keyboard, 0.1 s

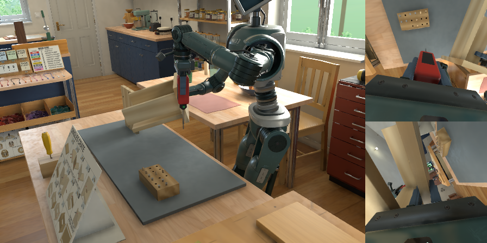R -86 532 1505, -2 3 -100, 27 96 3, 18. L -21 359 1238, -6 100 4, -13 -5 99, 42. Base. Camera 737, -2 37 93, 100 5 0

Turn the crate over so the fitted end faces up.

R> d4 r4 l5 x18 L> x10
